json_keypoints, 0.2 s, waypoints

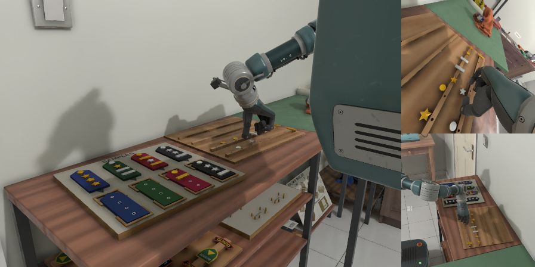R 502 -325 877, 0 0 -100, -1 -100 0, 20, tips 16 22 106, 17 72 108, 7 44 74, -10 40 66, -21 39 60. Base. Camera -37 399 1175, 70 -65 -30, -68 -73 -1
{"arm": {"points": [501.4, -324.9, 996.8, 501.7, -304.6, 876.8, 501.5, -344.8, 876.8], "thumb": [16.2, 22.5, 106.4], "index": [16.6, 71.5, 107.8], "middle": [6.6, 43.9, 74.1], "ring": [-10.1, 40.1, 66.0], "little": [-21.1, 38.9, 59.8]}, "base": [0.0, 0.0, 0.000]}

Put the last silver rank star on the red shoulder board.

{"arm": {"points": [500.7, -324.6, 991.1, 501.1, -304.0, 871.1, 500.5, -344.5, 871.0], "index": [16.3, 71.6, 107.9], "middle": [6.6, 44.0, 73.8], "ring": [-10.2, 40.3, 65.7], "little": [-20.7, 38.9, 59.8]}, "base": [0.1, 0.1, 0.000]}
